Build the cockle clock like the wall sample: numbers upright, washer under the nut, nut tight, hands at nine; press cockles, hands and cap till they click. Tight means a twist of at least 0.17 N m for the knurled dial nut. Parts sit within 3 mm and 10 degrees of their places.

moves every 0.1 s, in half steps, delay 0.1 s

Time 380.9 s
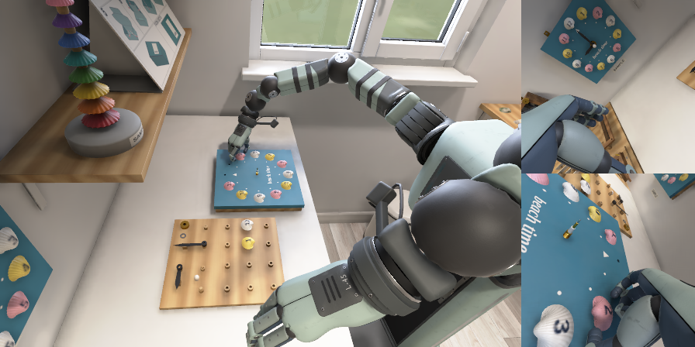C542 R493657447500600500443500418029t513510591i513568592m505537562r492534556e568578465 L517582282501600500598499520081t513510603i518411604m503411605r489410602e603534259

R503480495
R499482490
R492486481
R488490474
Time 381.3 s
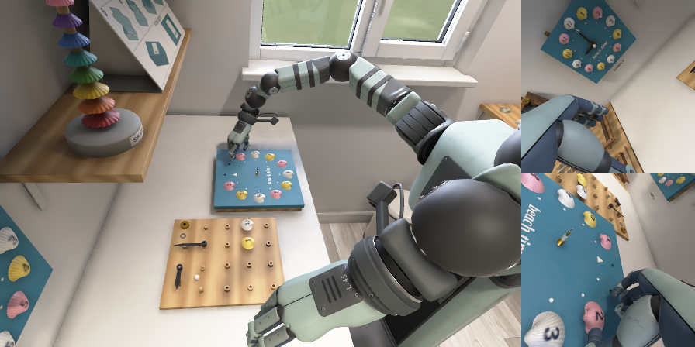C542 R492654446500600500443500418029t513510591i513568592m505537562r492534556e568577464 L517582282501600500598499520081t513510603i518411604m503411605r489410602e603534259

R488496476
R495500483
R500502492
R501506497
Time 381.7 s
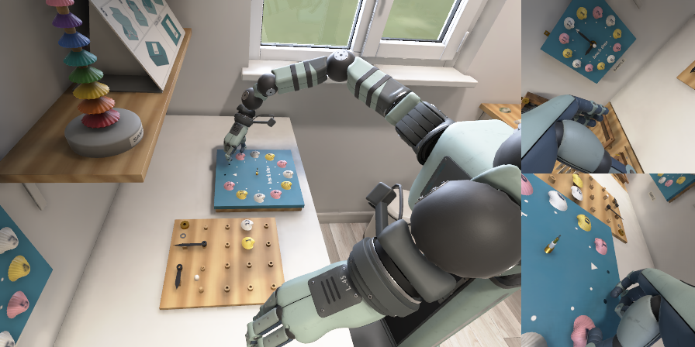C542 R490654442500600500443500418029t513510591i513568592m505537562r492534556e566577463 L517582282501600500598499520081t513510603i518411604m503411605r489410602e603534259

R504514501
R509524501
R513532502
R514540504
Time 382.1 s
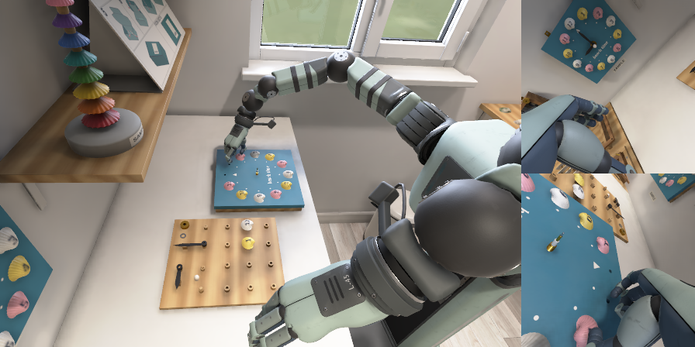C542 R490655442499600501443500418028t511511590i513568592m505537562r492534556e566577463 L518582281500600500598500520081t513510603i518411604m503411605r489410602e603534259

R514542506
hold
Rt504498501
Rt505497501
